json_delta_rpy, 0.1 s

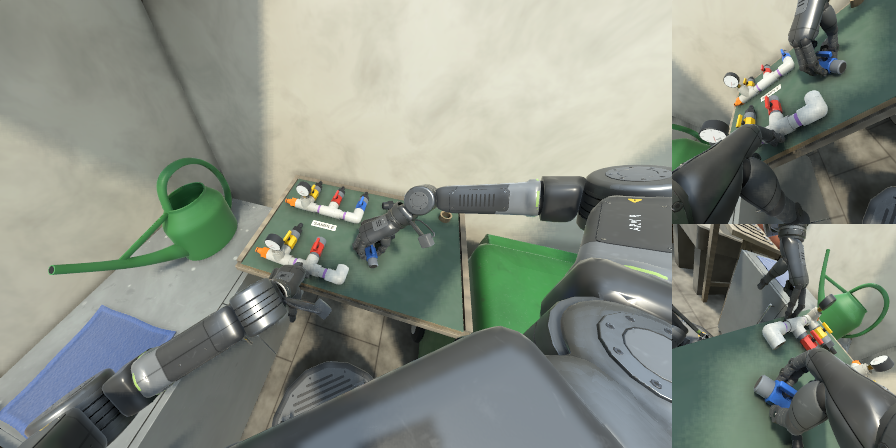R 368 -250 40, 0 0 -100, 26 97 0, 27, tips 15 24 124, 24 65 125, 6 65 125, -10 42 56, -22 42 51. L 319 -21 39, 0 0 -100, -88 48 0, 96, tips 15 12 123, 24 -105 125, 6 -106 125, -10 -40 66, -21 -39 60. Base. Head -20 49. Camera 65 -29 600, 61 -23 -76, -35 -94 0

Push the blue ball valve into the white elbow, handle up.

{"right": {"position": {"x": 0.4, "y": 1.1, "z": 4.8}, "rotation": {"roll": 0.0, "pitch": 0.0, "yaw": -0.2}, "grip": 0.12, "thumb": {"thumb_x": 1.3, "thumb_y": 6.4, "thumb_z": -3.4}, "index": {"index_x": -0.3, "index_y": -3.2, "index_z": -1.5}, "middle": {"middle_x": 0.2, "middle_y": -3.2, "middle_z": -1.8}, "ring": {"ring_x": -0.9, "ring_y": 0.8, "ring_z": 0.2}}, "left": {"position": {"x": -3.6, "y": 0.4, "z": 0.1}}}
